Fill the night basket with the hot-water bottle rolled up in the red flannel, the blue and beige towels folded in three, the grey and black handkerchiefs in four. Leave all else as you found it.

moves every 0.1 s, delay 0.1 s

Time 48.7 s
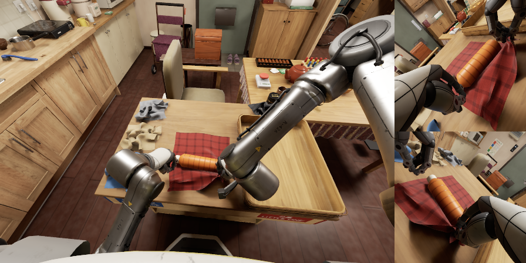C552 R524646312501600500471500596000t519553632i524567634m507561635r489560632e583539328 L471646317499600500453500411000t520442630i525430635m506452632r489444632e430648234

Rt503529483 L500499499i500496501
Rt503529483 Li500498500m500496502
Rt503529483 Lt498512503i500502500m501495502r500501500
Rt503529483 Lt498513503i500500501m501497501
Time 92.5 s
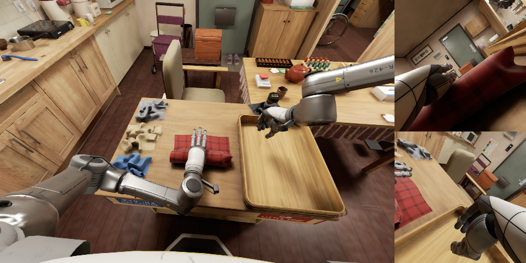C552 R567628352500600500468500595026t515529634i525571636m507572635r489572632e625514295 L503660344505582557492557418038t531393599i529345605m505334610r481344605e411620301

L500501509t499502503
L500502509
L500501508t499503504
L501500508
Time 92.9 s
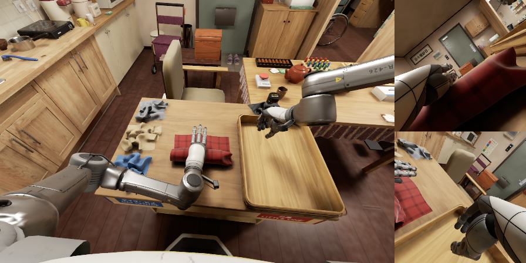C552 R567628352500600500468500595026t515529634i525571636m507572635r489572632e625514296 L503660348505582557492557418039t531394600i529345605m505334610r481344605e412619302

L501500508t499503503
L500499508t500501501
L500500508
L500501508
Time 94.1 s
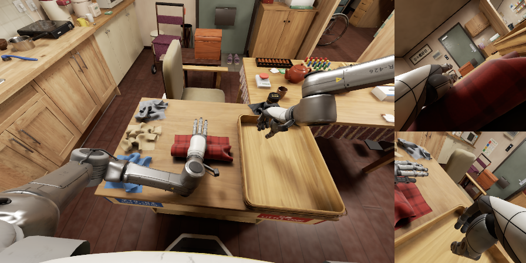C552 R567628352500600500468500595026t515529634i525571636m507572635r489572632e625514295 L504660359505582557492557418041t530396602i529345605m505334610r481344605e413617305

L500500507t500499499
L500501508t501496496
L500502508t500499500
L500502507t500499499
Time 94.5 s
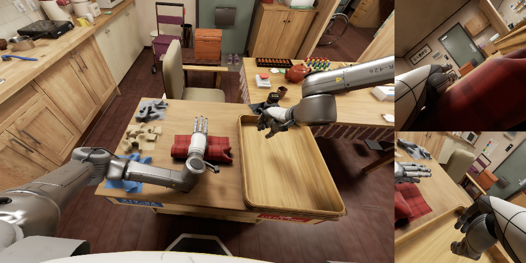C552 R567628352500600500468500595026t515529634i525571636m507572635r489572632e625514295 L505661363505582557492557418038t531394600i529345605m505334610r481344605e414616306

L500503506t500499499
L500502505
L499501504
L499501503
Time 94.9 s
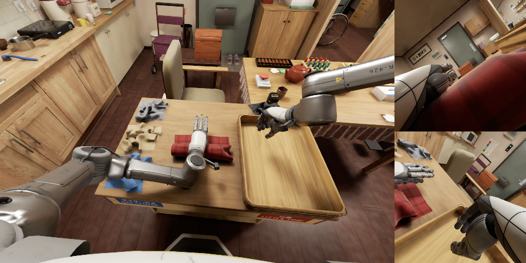C552 R567628352500600500468500595026t515529634i525571636m507572635r489572632e625514296 L505661366506583556492556418038t531393599i529345605m505334610r481344605e414616307

Lt500501500
Lt499502502
Lt499504504
Lt499503503
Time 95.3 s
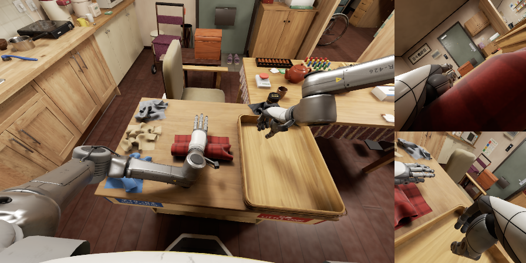C552 R567628352500600500468500595026t515529634i525571636m507572635r489572632e625514295 L505661367506583556492556418039t531394599i529345605m505334610r481344605e415616307

Lt500501501
Lt500501502
L499501499t500500501
L499498499t500501501
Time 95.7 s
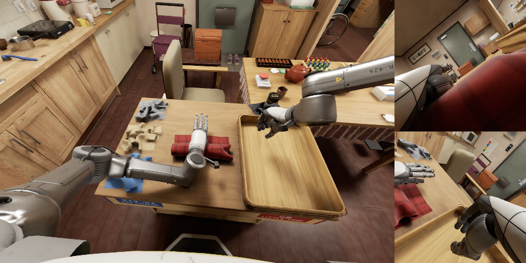C552 R567628352500600500468500595026t515529634i525571636m507572635r489572632e625514295 L505661367505583556492556418041t530397602i529345605m505334610r481344605e415616307

L499495498
L499491496502500500500
L499488493t500499499
L498487489
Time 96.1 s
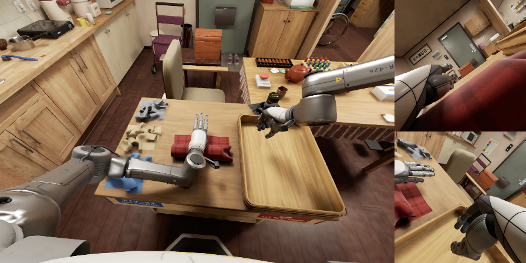C552 R567628352500600500468500595026t515529634i525571636m507572635r489572632e625514295 L505659366505582557492557418041t530397603i529345605m505334610r481344605e414615306

L498489484501500500500e497500499
L497492481t500499499e498501498
L497494479e498503496
L497497479e498505494
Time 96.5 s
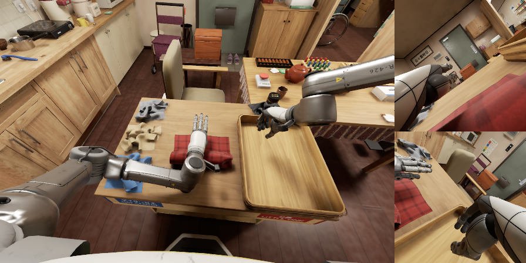C552 R567628352500600500468500595026t515529634i525571636m507572635r489572632e625514295 L504655359506581558492558419040t530396601i529345605m505334610r481344605e412616305

L497499479e498506493
L498499479e499506493
L498500479e500506493
L498502479e500506493
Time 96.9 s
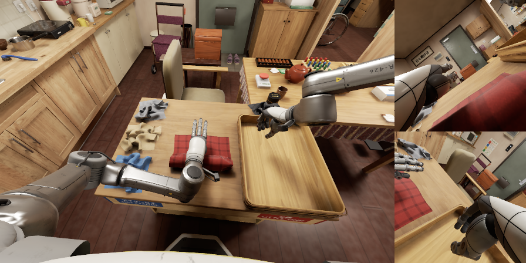C552 R567628352500600500468500595026t515529634i525571636m507572635r489572632e625514295 L503654350505581558492558419040t530395601i529345605m505334610r481344605e411619302

L498502480e500506493
L498504485
L498508490
L499509494
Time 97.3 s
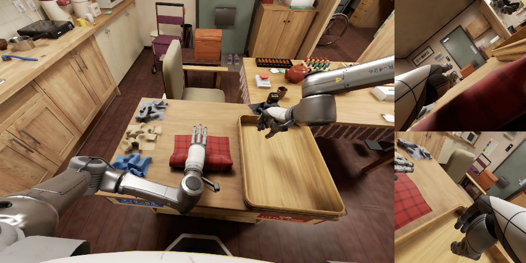C552 R567628352500600500468500595026t515529634i525571636m507572635r489572632e625514295 L503656343505581558492558419040t530395601i529345605m505334610r481344605e411622299

L499507497
L499504499
hold
hold
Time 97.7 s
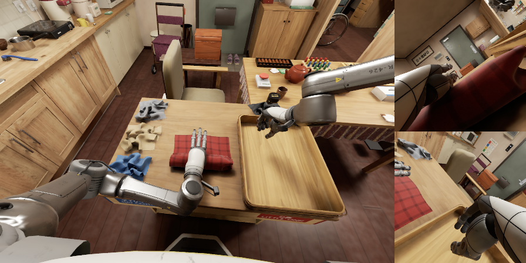C552 R567628352500600500468500595026t515529634i525571636m507572635r489572632e625514295 L503659342505581558492558419040t530395601i529345605m505334610r481344605e411622298

hold
hold
hold
L499500499
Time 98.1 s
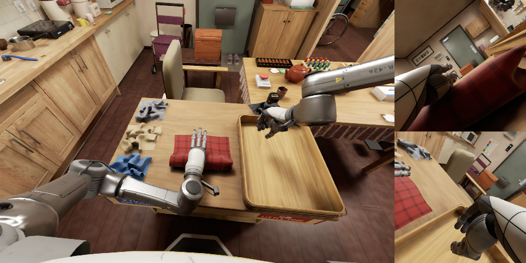C552 R567628352500600500468500595026t515529634i525571636m507572635r489572632e625514295 L503659342505581558492558419040t530395601i529345605m505334610r481344605e411622298

hold
L499501499
hold
L500501500
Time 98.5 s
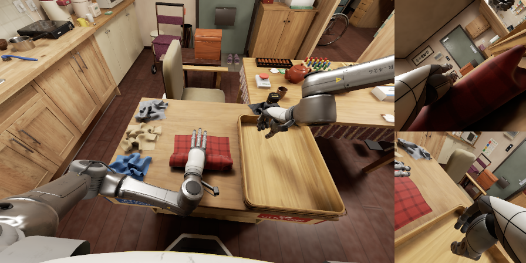C552 R567628352500600500468500595026t515529634i525571636m507572635r489572632e625514295 L503660342505581558492558419039t531395600i529345605m505334610r481344605e411623298

hold
L500501501
L499501503t500501502
L500500505
L500500507
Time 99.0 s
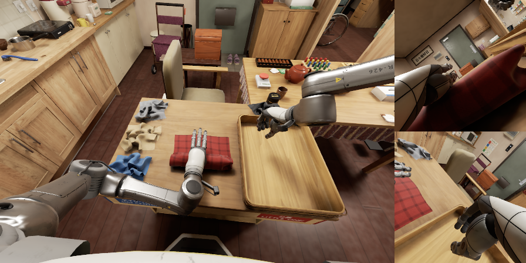C552 R567628352500600500468500595026t515529634i525571636m507572635r489572632e625514296 L503660343505582558492558419040t530395601i529345605m505334610r481344605e411622298

L500499508t500501501
L500500508t500499500
L500501508
L500501508499500500500
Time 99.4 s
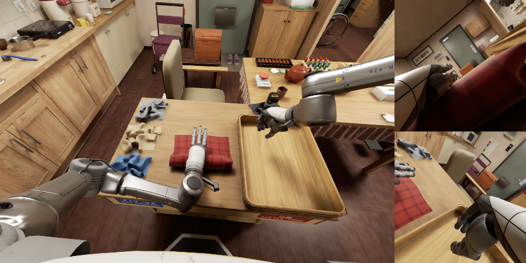C552 R567628352500600500468500595026t515529634i525571636m507572635r489572632e625514295 L503660347505581558492558419040t530396602i529345605m505334610r481344605e412622299

L500501509t500501501
L500501509t500501500
L500500508t500501501
L500501508t500501501
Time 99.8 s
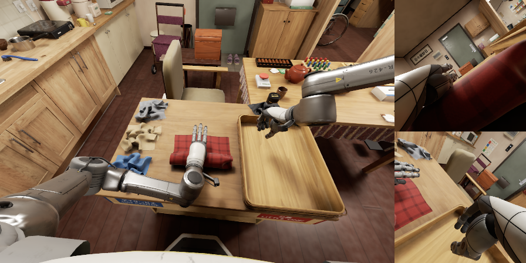C552 R567628352500600500468500595026t515529634i525571636m507572635r489572632e625514296 L504660351505582556492557418039t531395600i529345605m505334610r481344605e412621301

L500501508t500499500
L500500508t500500501
L500499508
L500499508
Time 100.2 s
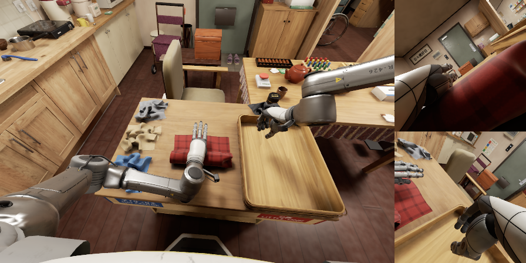C552 R567628352500600500468500595026t515529634i525571636m507572635r489572632e625514295 L504661354505582557492557418040t530395601i529345605m505334610r481344605e412620301

L500499508
L500500509
L500501509t500499499
L501502508
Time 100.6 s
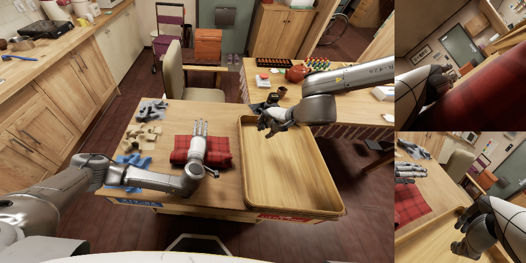C552 R567628352500600500468500595026t515529634i525571636m507572635r489572632e625514295 L504661359505582557492557418040t530396602i529345605m505334610r481344605e413619302

L501502508
L500501508
L500500508
L500501508
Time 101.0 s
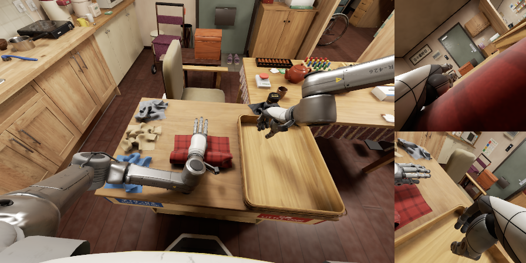C552 R567628352500600500468500595026t515529634i525571636m507572635r489572632e625514295 L505662363505582557492557418039t531395601i529345605m505334610r481344605e414619303

L500502509
L500501509
L500501509
L500500508
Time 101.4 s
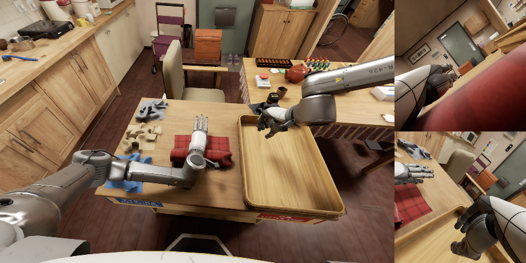C552 R567628352500600500468500595026t515529634i525571636m507572635r489572632e625514296 L505662367505583555492556417039t531395601i529345605m505334610r481344605e415618305

L500500508
L500500508
L500501509
L501501509
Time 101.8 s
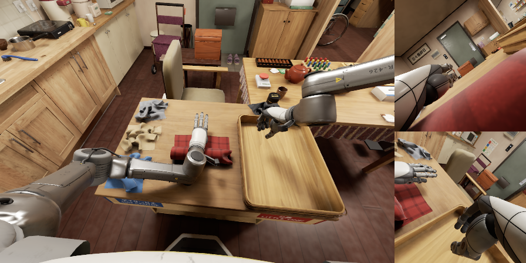C552 R567628352500600500468500595026t515529634i525571636m507572635r489572632e625514296 L505661370505583556492556417039t531395601i529345605m505334610r481344605e415617306

L500501508
L500501508
L500500508
L500501508
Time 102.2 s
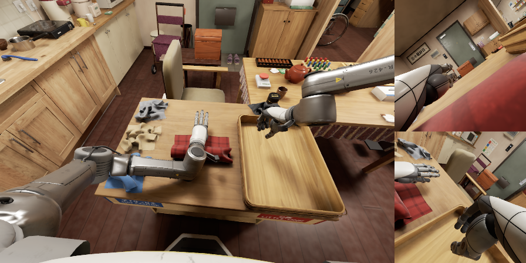C552 R567628352500600500468500595026t515529634i525571636m507572635r489572632e625514295 L506661374505583555492555417039t531395601i529345605m505334610r481344605e416616307

L500501508
L500501508
L500501509
L500501509
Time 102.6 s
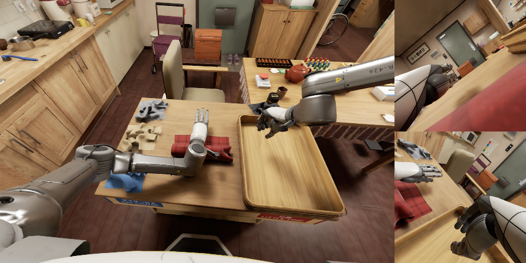C552 R567628352500600500468500595026t515529634i525571636m507572635r489572632e625514296 L506661378505583555492555417039t531395601i529345605m505334610r481344605e418615308

L500501508
L500501507
L500501507
L500500506
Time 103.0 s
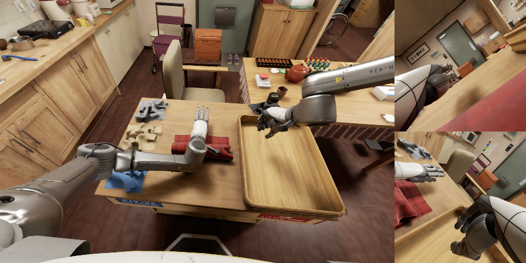C552 R567628352500600500468500595026t515529634i525571636m507572635r489572632e625514295 L506661382505583555492556417039t531395601i529345605m505334610r481344605e419615309

L500500505
L500500504
L500500503
L499500502
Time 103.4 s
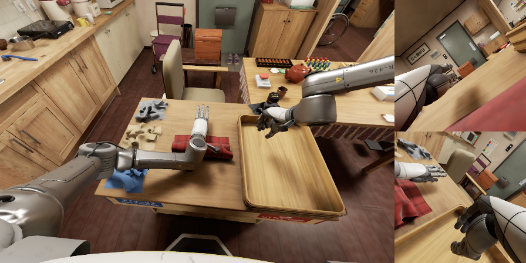C552 R567628352500600500468500595026t515529634i525571636m507572635r489572632e625514295 L507662384505583556492556418039t531395601i529345605m505334610r481344605e420614309

hold
hold
L499500499
hold
L499498498
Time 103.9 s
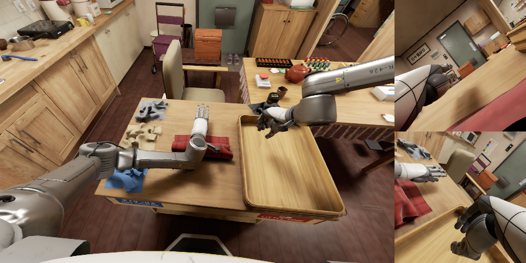C552 R567628352500600500468500595026t515529634i525571636m507572635r489572632e625514295 L507662385505583556492556418039t531395601i529345605m505334610r481344605e420615309

L499493497502500499500
L499488494
L498485489
L498486482501500499500
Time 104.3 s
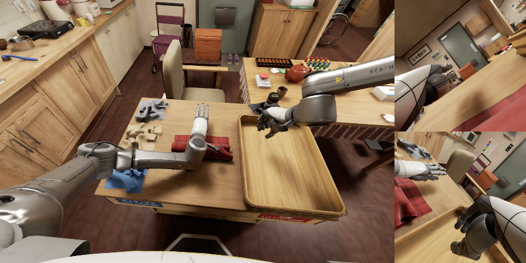C552 R567628352500600500468500595026t515529634i525571636m507572635r489572632e625514295 L506658382506582557492557419039t531395601i529345605m505334610r481344605e418614309

L497489475e493502496
L496493470e492503494
L496495469e493506492
L496497469e494508491
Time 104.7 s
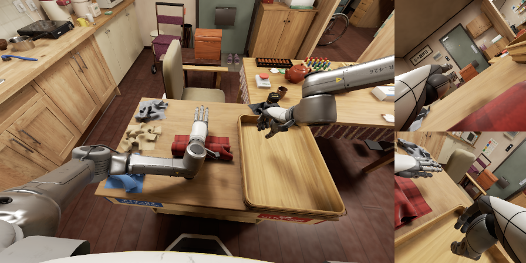C552 R567628352500600500468500595026t515529634i525571636m507572635r489572632e625514295 L505654371506581558493558419039t531395601i529345605m505334610r481344605e414616306

L496499468e495508490
L496500468e496508489
L496501468e497509489
L497502469e497509489
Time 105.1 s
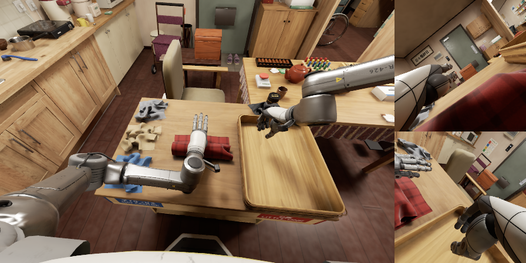C552 R567628352500600500468500595026t515529634i525571636m507572635r489572632e625514295 L504654357506581558493558419039t531395601i529345605m505334610r481344605e412620301

L497502470e498509489
L497504475e499508490
L498510483e500507491
L499512491e502505494
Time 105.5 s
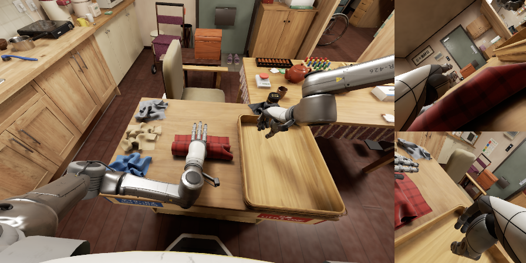C552 R567628352500600500468500595026t515529634i525571636m507572635r489572632e625514295 L503657347506581558493558419039t531395601i529345605m505334610r481344605e411624296

L499511495
L499508497
hold
Lt499502502
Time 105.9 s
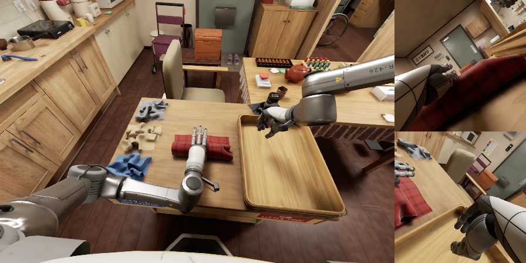C552 R567628352500600500468500595026t515529634i525571636m507572635r489572632e625514295 L503660345506581558493558419037t531393598i529345605m505334610r481344605e411625295

Lt499503503
Lt499504504
L499501500t499504506
L499502500
L499503500
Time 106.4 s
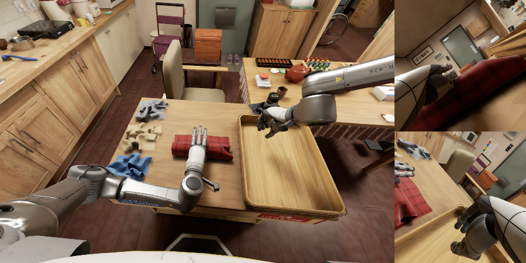C552 R567628352500600500468500595026t515529634i525571636m507572635r489572632e625514296 L503660345506581558493558419037t531393597i529345605m505334610r481344605e411625295

hold
L499502500500500501500t499505506
Lt498505507
L499503501
Lt498507508
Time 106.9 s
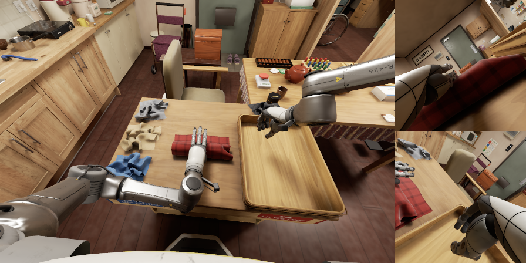C552 R567628352500600500468500595026t515529634i525571636m507572635r489572632e625514296 L503660346506581558493558419037t531393599i529345605m505334610r481344605e411625295

Lt498506507
Lt499505506
Lt498507508
L499503500t498507508
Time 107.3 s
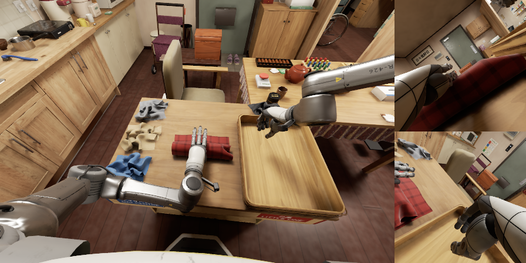C552 R567628352500600500468500595026t515529634i525571636m507572635r489572632e625514296 L503660346506581558493559419037t531393598i529345605m505334610r481344605e411625295

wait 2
Lt498508509
L499503502
L500503503
L500503505t498509510
L499503506t498509510
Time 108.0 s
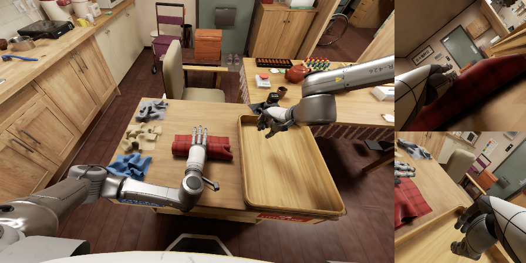C552 R567628352500600500468500595026t515529634i525571636m507572635r489572632e625514296 L504660347507581558493559419038t531393599i529345605m505334610r481344605e411625295

L499503508t497510511
L500504508
L500504508
L500503508t497511511
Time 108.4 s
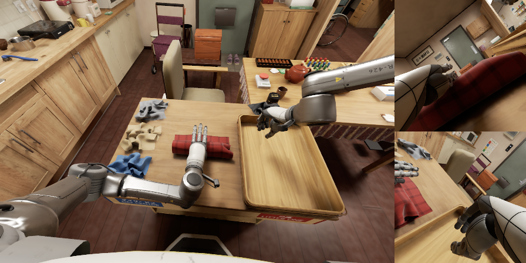C552 R567628352500600500468500595026t515529634i525571636m507572635r489572632e625514296 L504660350507581558493559419038t531394599i529345605m505334610r481344605e412624296

L500503508t497512512
L499503507
L499503506t497512514
L499504507t496513514
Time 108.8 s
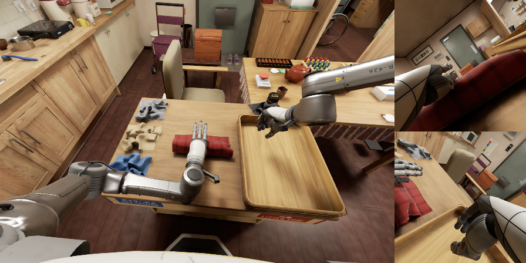C552 R567628352500600500468500595026t515529634i525571636m507572635r489572632e625514296 L504659353506581558493558419040t530396601i529345605m505334610r481344605e412623298

L499503507499500501500t497511511
L499502507
L500503508
L500502508
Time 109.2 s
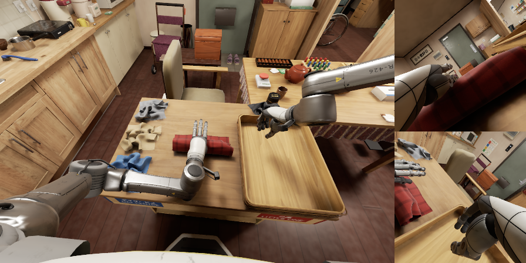C552 R567628352500600500468500595026t515529634i525571636m507572635r489572632e625514296 L504659356506582557493558419045t529401607i529345605m505334610r481344605e412622299

L499502507500500501500
L499503507t499504504
L500503507
L500502507t499504503
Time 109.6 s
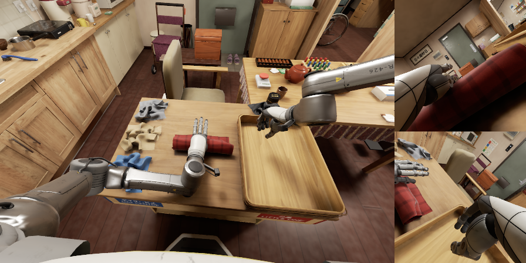C552 R567628352500600500468500595026t515529634i525571636m507572635r489572632e625514296 L505659360505582557493557418044t529399605i529345605m505334610r481344605e413622300

L499503507t499503502
L499503507
L499504508
L499504508t499503503
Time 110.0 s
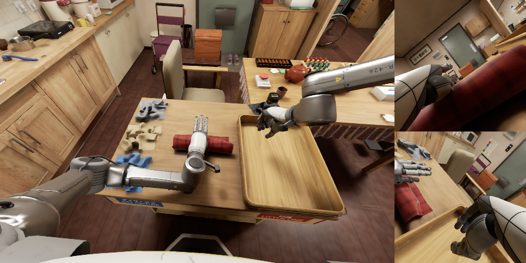C551 R567628352500600500468500595026t515529634i525571636m507572635r489572632e625514296 L505658363506582557492557418042t530398603i529345605m505334610r481344605e413621301

L499504507
L499504506t499502503
L499503504t499502503
hold
